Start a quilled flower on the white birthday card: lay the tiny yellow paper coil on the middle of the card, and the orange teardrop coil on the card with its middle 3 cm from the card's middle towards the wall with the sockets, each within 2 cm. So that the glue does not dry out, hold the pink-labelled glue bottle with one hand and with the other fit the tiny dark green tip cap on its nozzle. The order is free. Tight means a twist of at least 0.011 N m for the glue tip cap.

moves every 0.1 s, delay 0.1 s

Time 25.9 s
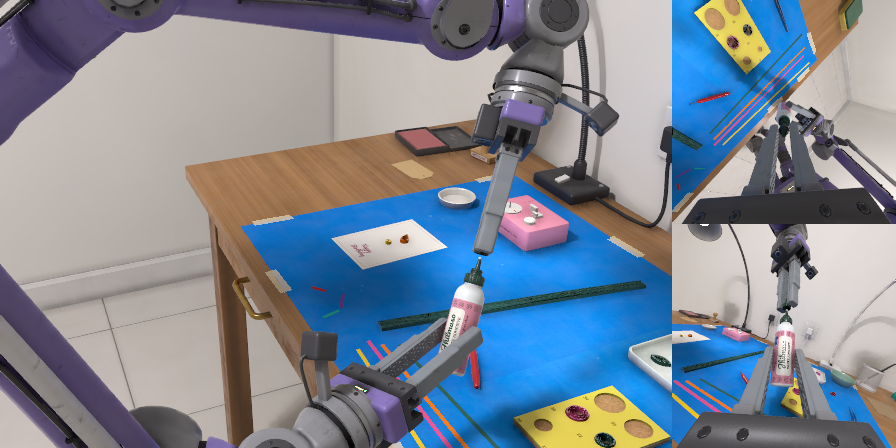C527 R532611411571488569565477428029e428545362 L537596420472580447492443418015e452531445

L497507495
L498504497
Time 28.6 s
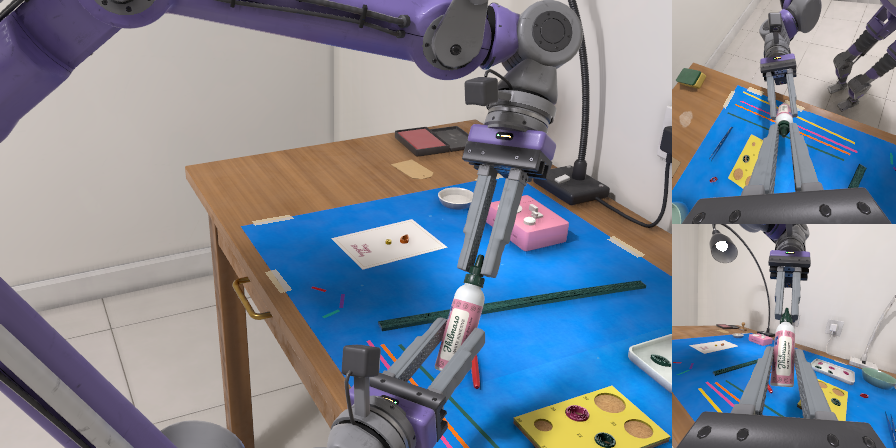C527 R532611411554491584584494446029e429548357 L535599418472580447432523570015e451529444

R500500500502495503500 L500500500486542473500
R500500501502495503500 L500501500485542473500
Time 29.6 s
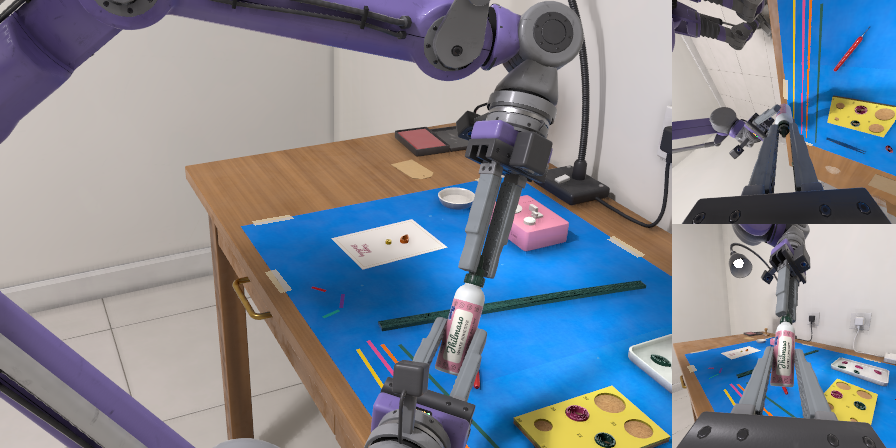C527 R531611411535491593593510465029e431555355 L535600418471580447592539509015e451530444

R500500500502494504500 L500500499486541472500
R500500500502495504500 L500500499485541473500
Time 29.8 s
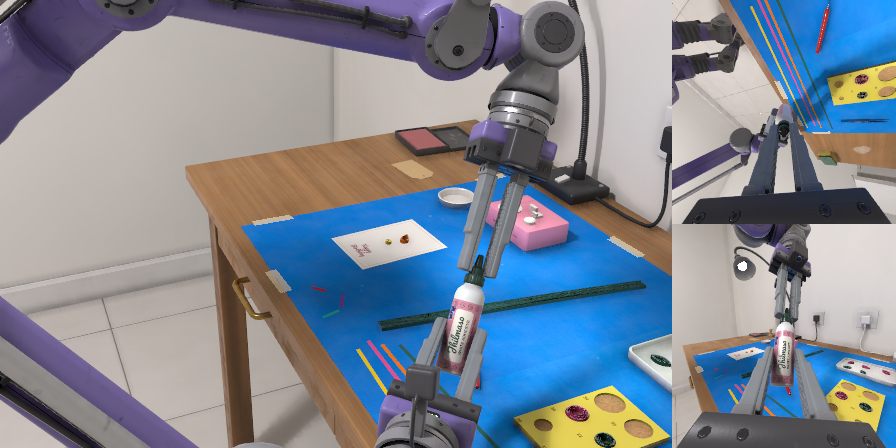C527 R532611411533490594594512469029e432557355 L535600418472580448596524484015e451530444

R499500501502495503500 L500500500486542473500
R500500501502494504500 L500500500486542473500
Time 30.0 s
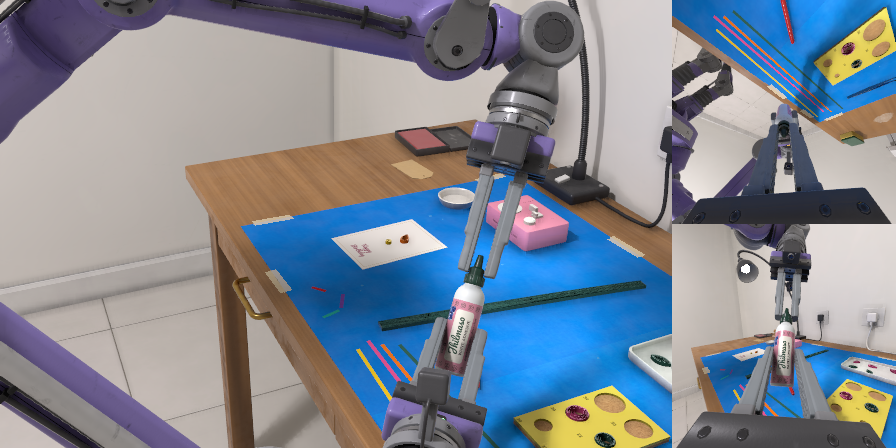C527 R531611411529490595595515472029e432559354 L535600418471580448588501453015e451530444

R500500500502494504500 L500500499485541473500
R500500500502495503500 L500500499485540474500
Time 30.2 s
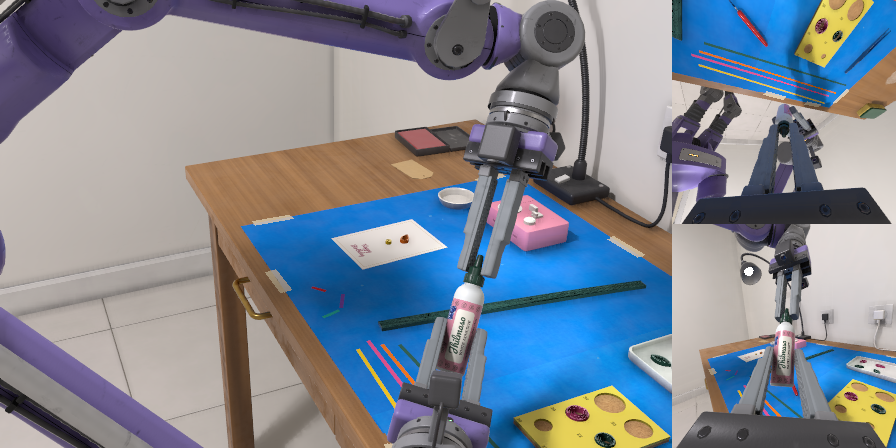C527 R531611411525489596596519477029e433561354 L535600418471580448568479430015e451530444

R500500501501496503500 L500500500488533478500
R500500501501497502500 L500500500492523484500
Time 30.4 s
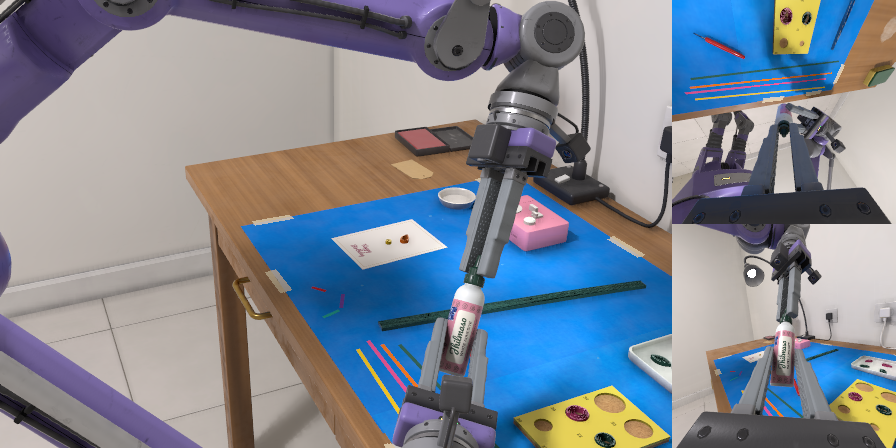C527 R531611411522488597596521481029e433563354 L535600418472580448542462418015e451530444

L500500500496512492500
R500500500500499500500
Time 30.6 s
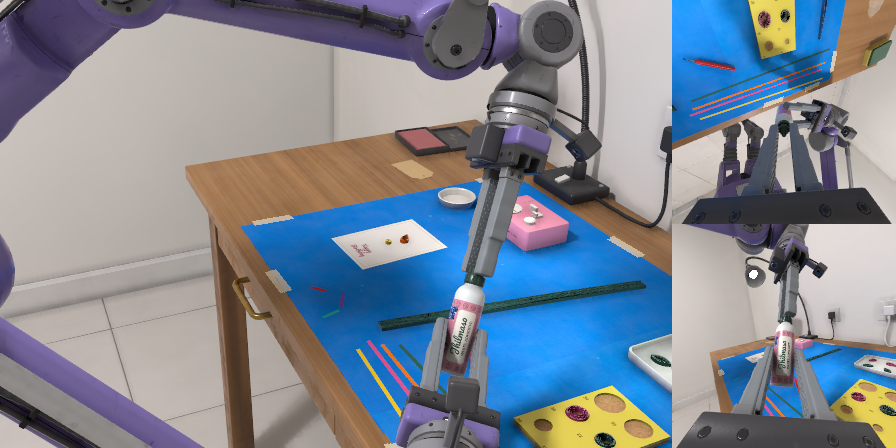C527 R531611411521488597596522482029e434564354 L535600418472581448531456416015e451530444

hold
L500500500500500500500
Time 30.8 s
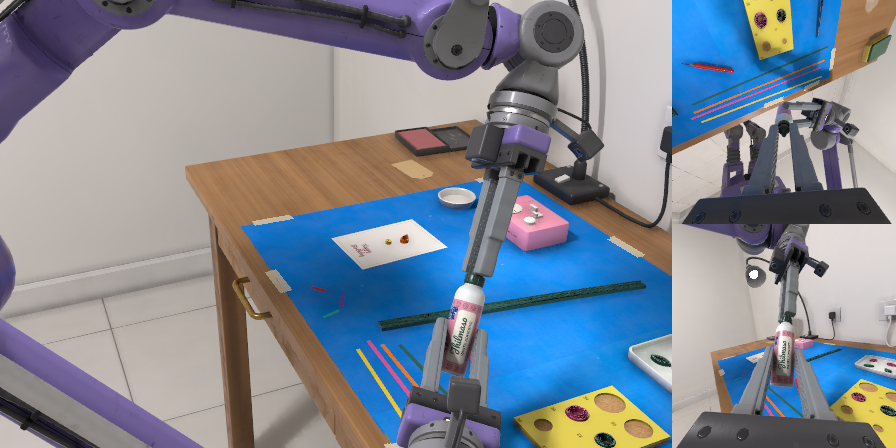C527 R531611411521488597596522482029e434564354 L535600418472581448531456415015e451530444

L500500500500500500509
hold
hold
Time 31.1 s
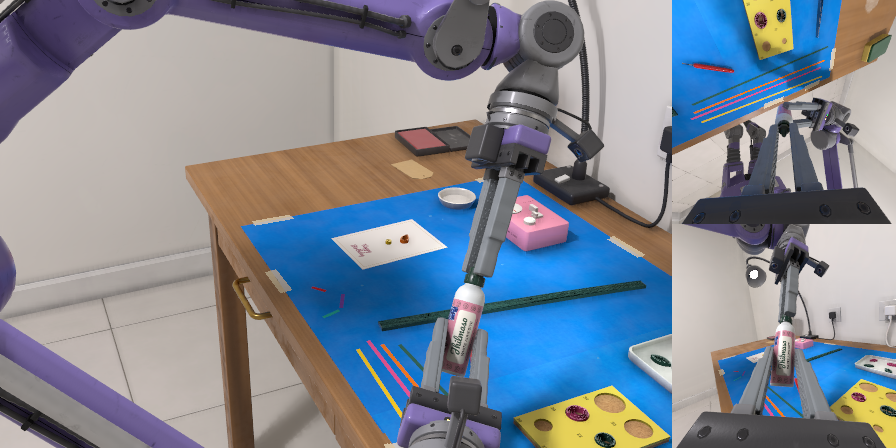C527 R531611411521488597596522482029e434564354 L535600418472581448530456415021e451530444

hold
L500499501
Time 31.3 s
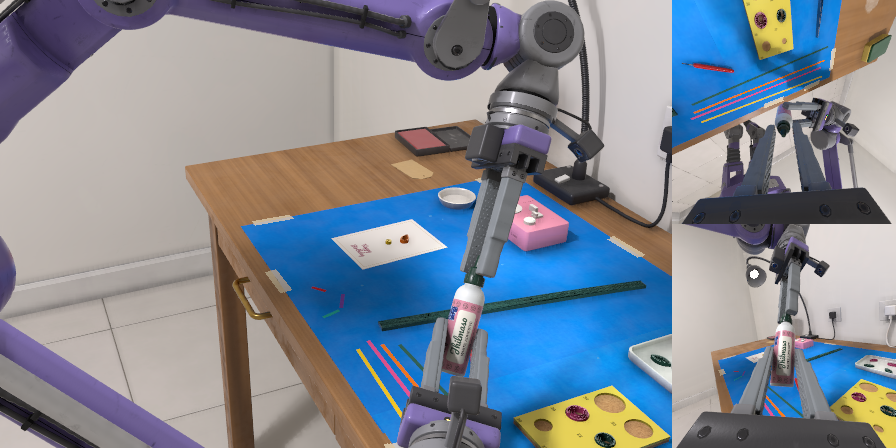C527 R531611411521488597596522482029e434564354 L535600418472581448531456415024e451530444

L503493505500499501500
L505485509501497502500
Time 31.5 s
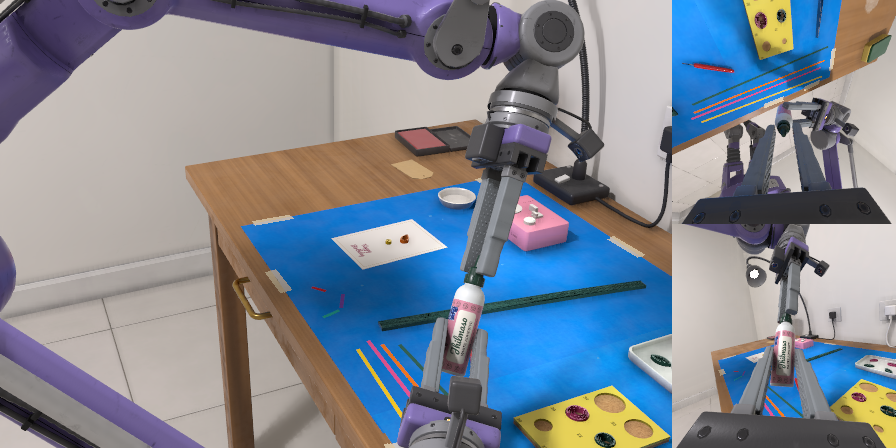C527 R531611411521488597596522482029e434564354 L536598419472581448531456416024e451530444

L505480513502495503500
R500500501 L504477516502494503500
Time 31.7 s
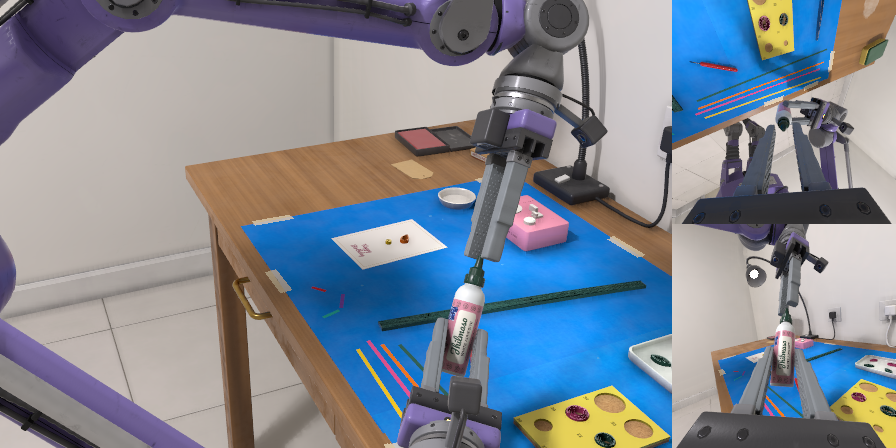C527 R531611411521488597596522482029e434564354 L537594421472581448535458416024e452531445

R503502508497503502500 L498474521501493503500
R506504517492505503500 L492470524501492502500
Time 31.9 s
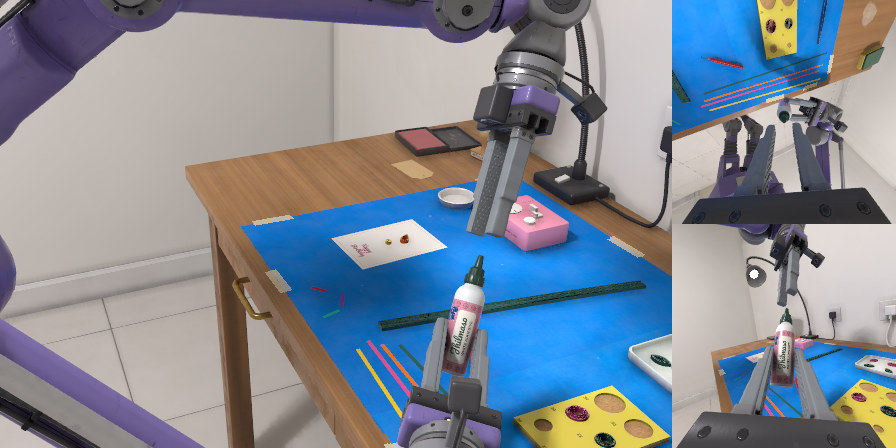C527 R532612412522490597595523480029e433563355 L537588426473581447541460418024e451530447

R508506525489507504500 L487468527500491501500
R510508528487509505500 L485467528500491501500
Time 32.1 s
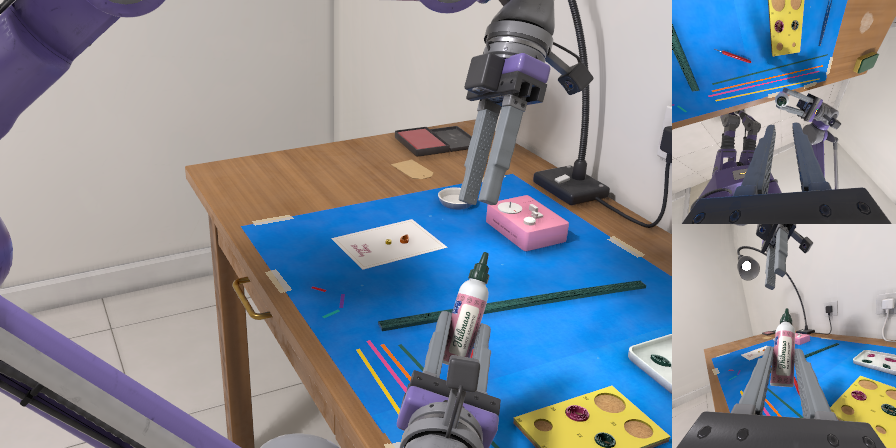C527 R534613418527498596594523474029e433559357 L534581432476581446546461421024e447525449

R511508530486510506500 L485467528501491502500
R512508530485510506500 L486469527501492502500
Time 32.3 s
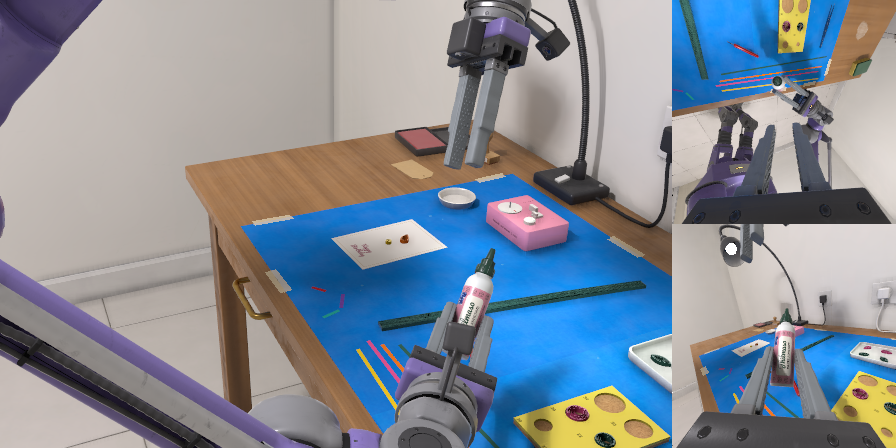C527 R536615424534510594590524465029e431554361 L531574438478581445552462424024e443521451

R512508530485510505500 L488475522500493501500
R511508530486510505500 L491482516500495501500
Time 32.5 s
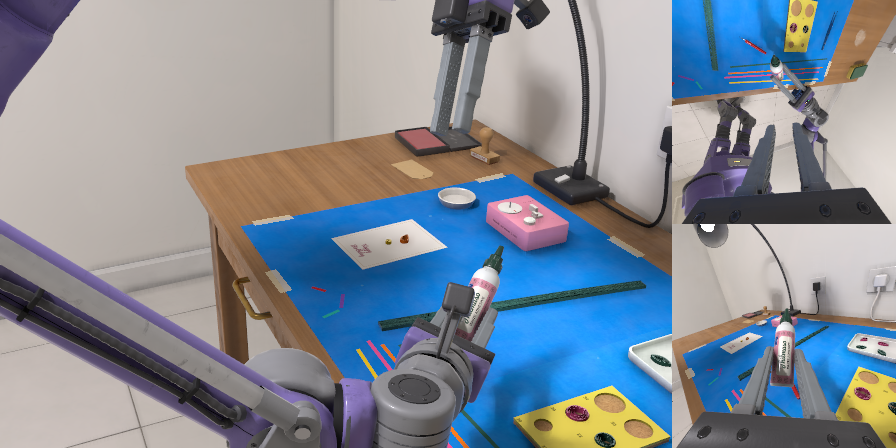C527 R539617431540522589587523456029e429549365 L528568443481580444557462427024e439518452

R511509529486510506500 L495491508
R511509529486510506500 L499497502
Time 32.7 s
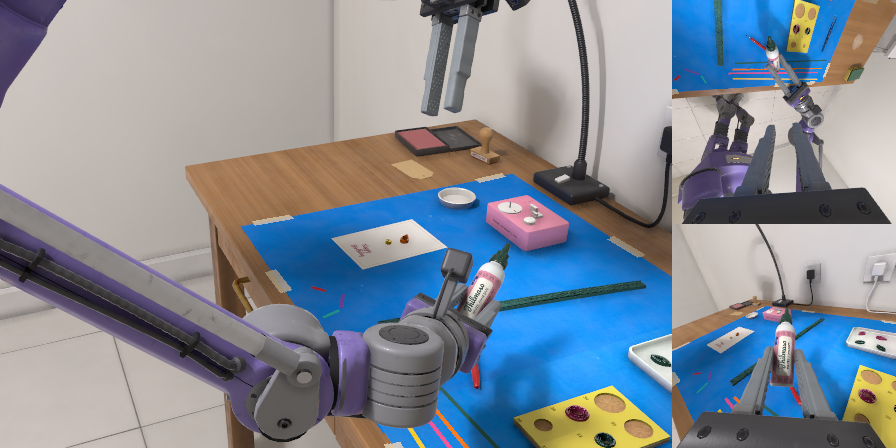C527 R541619438545533583582522447029e428547370 L527566445482580444558463428024e438517453

R511508528486510506500
R510508528486509506500
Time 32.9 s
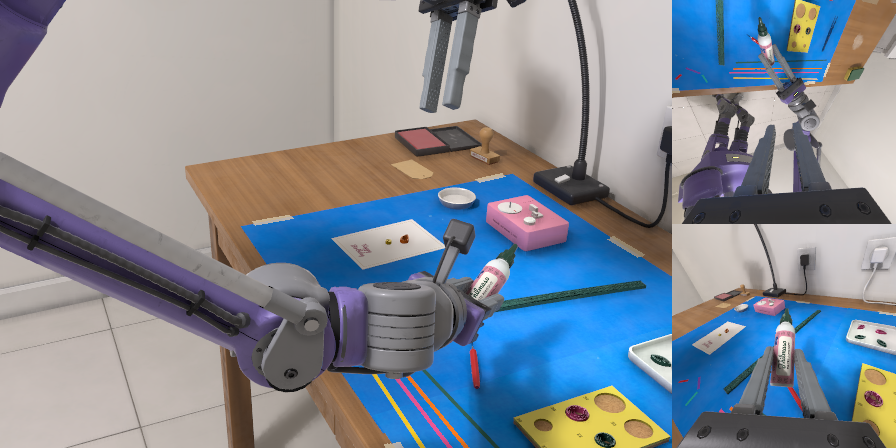C527 R544621444549543576577520439029e426545374 L527566445481580444558463428024e438517453

R510509529486509505500
R510511529486510505500
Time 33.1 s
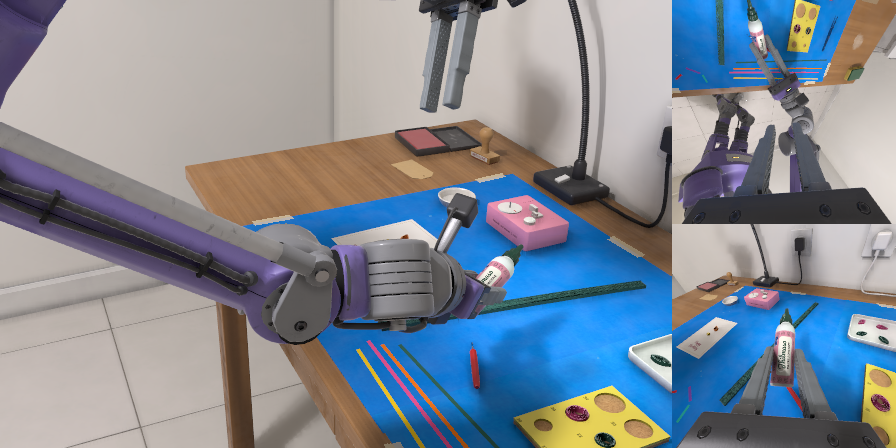C527 R546623450552553567572516432029e426546379 L527566445481580444558463428024e438517453

R509514524485510505500
R506518516485510505500
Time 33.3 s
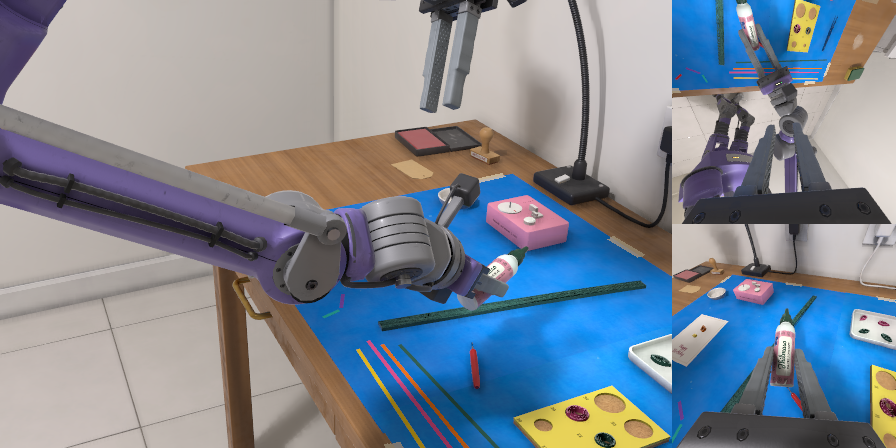C527 R548626456554562557566511426029e426549385 L527566445481580444558463428024e439517453

R503522507486509505500
R501526500488509505500
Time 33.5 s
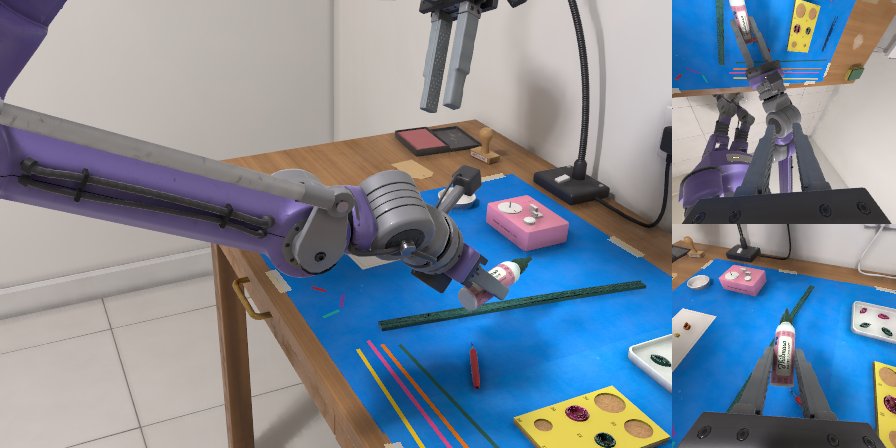C527 R549630458555569546561505421029e426553389 L527566445481580444558463428024e439517453

R500526497492507504500
R500523498495503502500
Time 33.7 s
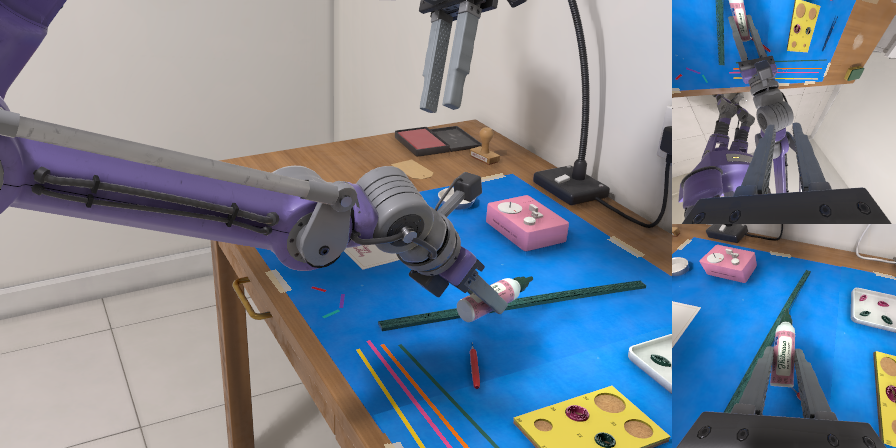C527 R549636457555574539556501417029e426557391 L527566445481580444558463428024e439517453

R500517499
R500511500
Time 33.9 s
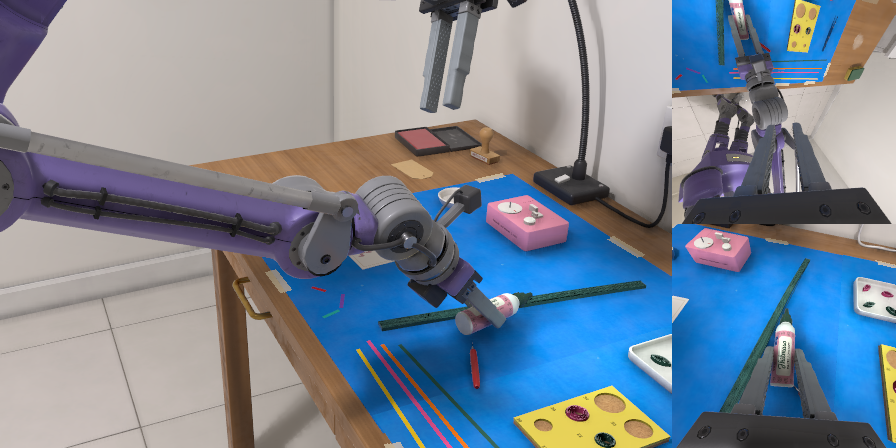C527 R549640457555575537556500417029e427559392 L527566445481580444558463428024e439517453

R500506500
hold
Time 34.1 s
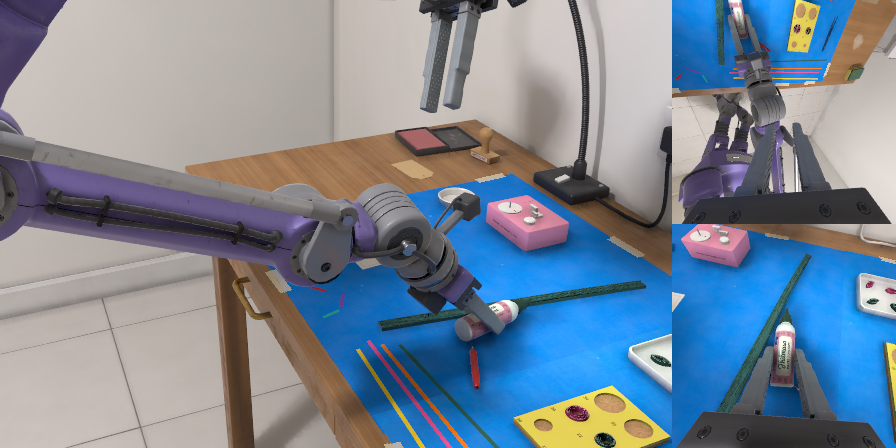C527 R549641457555575537556500417029e427560392 L527566445481580444558463428024e439517453

hold
R500501499500500500515
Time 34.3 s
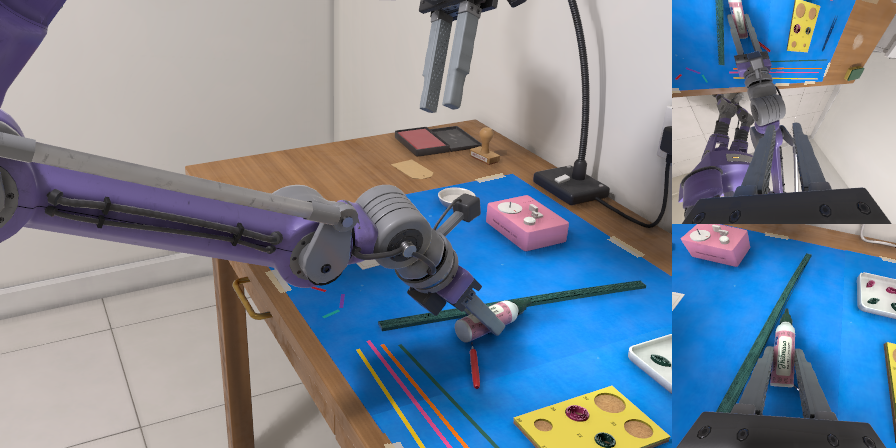C527 R549641457555575537556500417029e427560392 L527566445481580444558463428024e439517453

hold
hold
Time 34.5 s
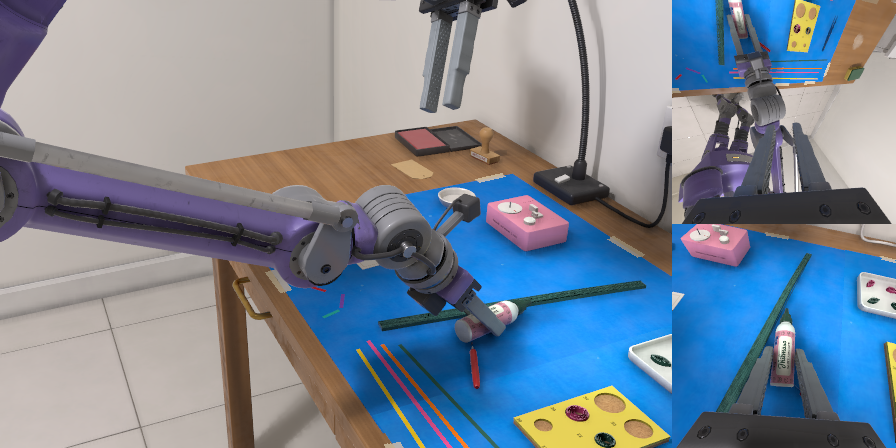C527 R549642457555575537556500417044e427560392 L527566445481580444558463428024e439517453

hold
R500493500
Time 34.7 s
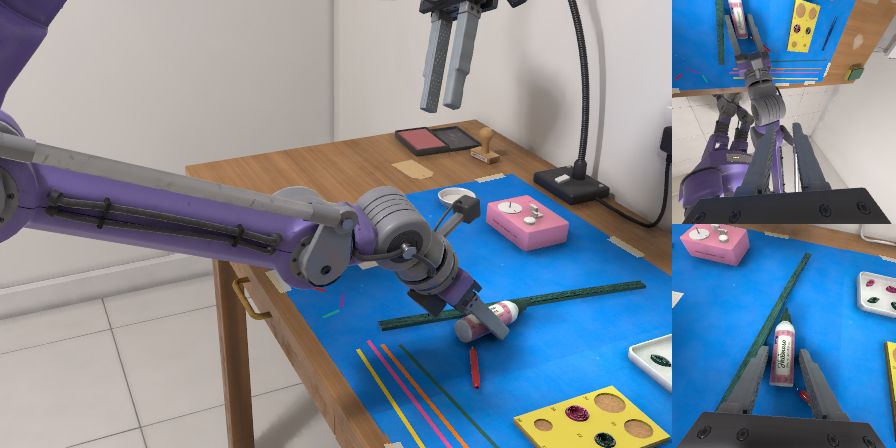C527 R549642457555575537556500417044e427560392 L527566445481580444558463428024e439517453

R499483500
R496472498
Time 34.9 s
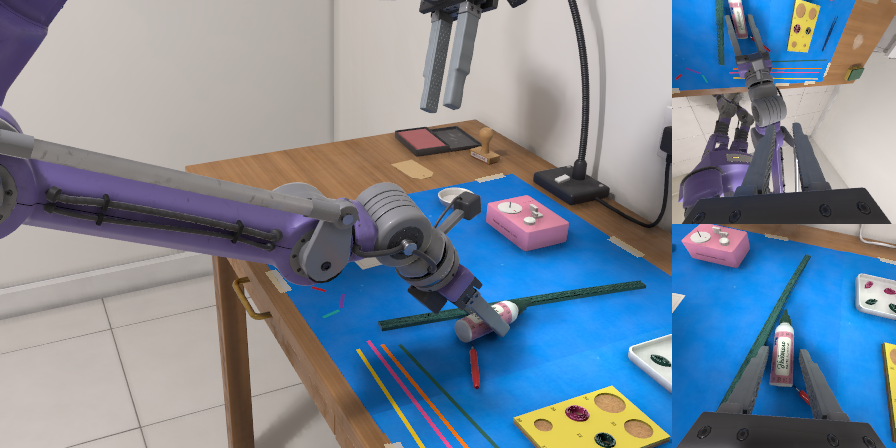C527 R549638457555575537556500417044e426558392 L527566445481580444558463428024e439517453

R491461495
R489459493
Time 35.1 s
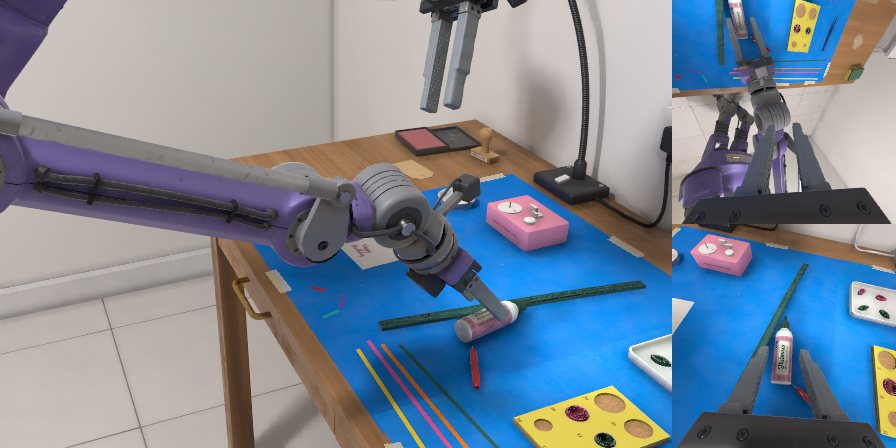C527 R547630456555575537556500417044e424551390 L527566445481580444558463428024e439517453

R490467493
R494479496
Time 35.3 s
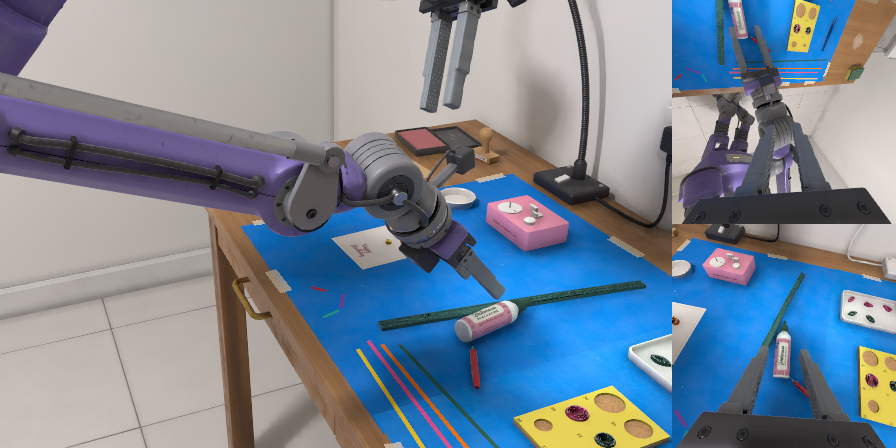C527 R545622454555575537556500417044e422544389 L527566445481580444558463428024e439517453

R498491499
hold
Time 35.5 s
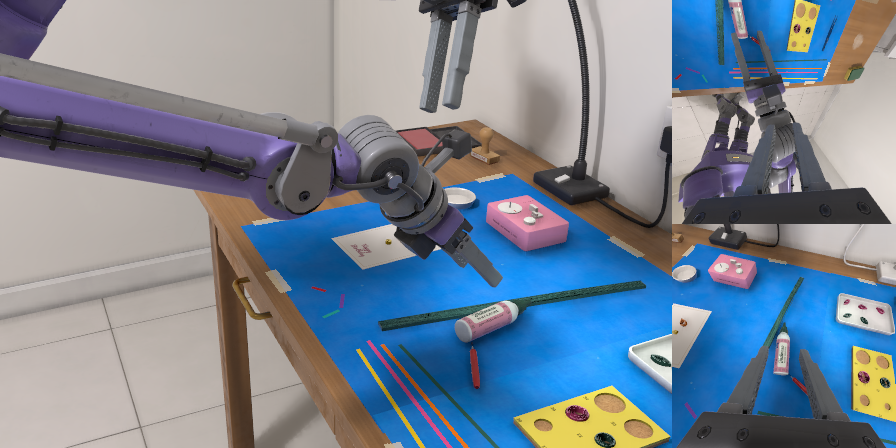C527 R544620454555575537556500417044e421542388 L527566445481580444558463428024e439517453

hold
L500500500
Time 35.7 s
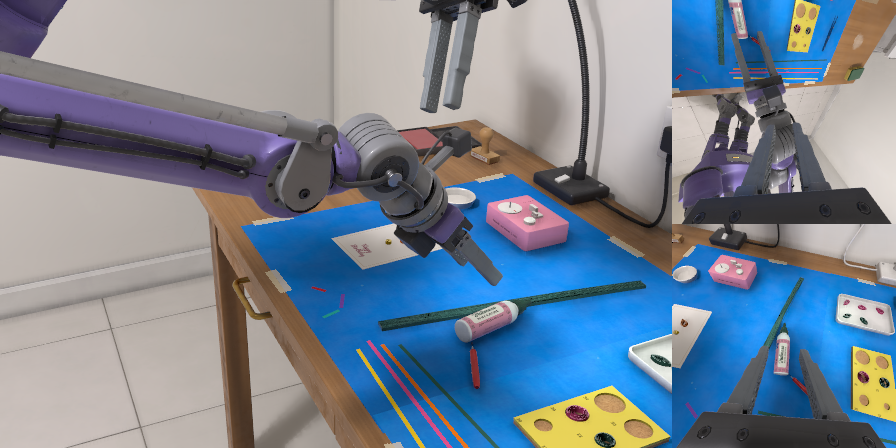C527 R544620454555575537556500417044e421542388 L527566445481580444558463428024e439517453

hold
hold
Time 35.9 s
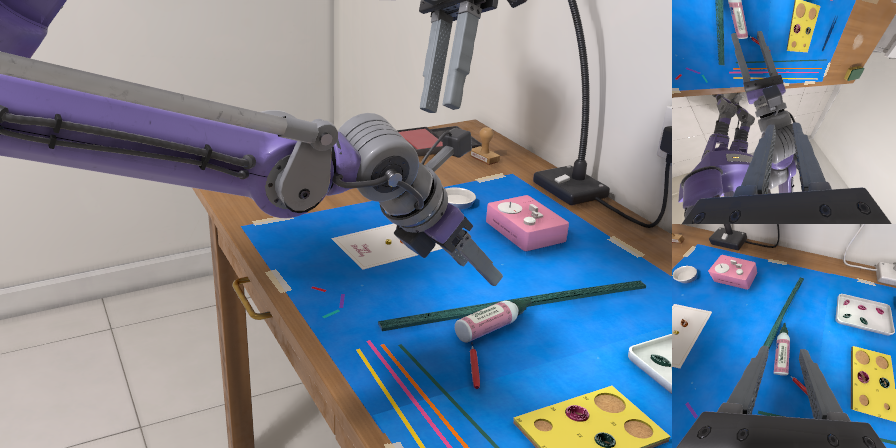C527 R544620454555575537556500417044e421542388 L527566445481580444558463428024e439517453

hold
hold
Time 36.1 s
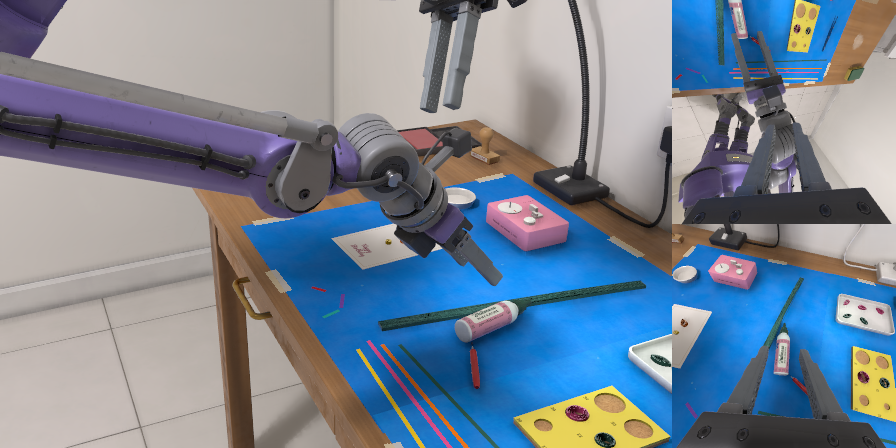C527 R544620454555575537556500417044e421542388 L527566445481580444558463428024e439517453

hold
hold
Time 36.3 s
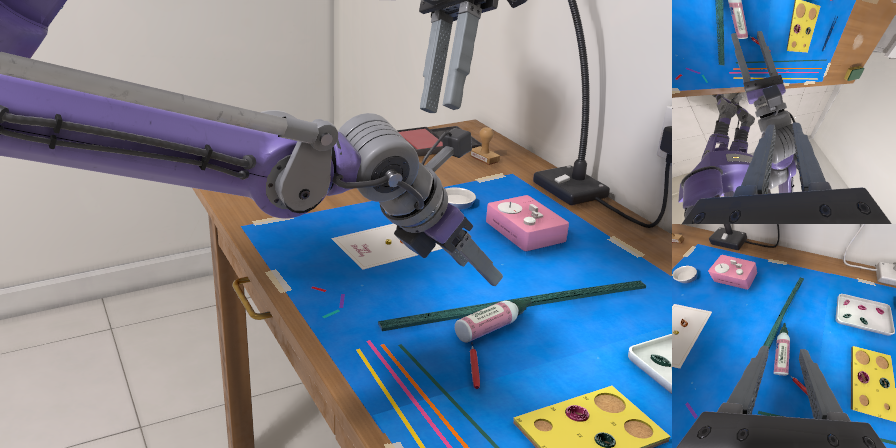C527 R544620454555575537556500417044e421542388 L527566445481580444558463428024e439517453

done
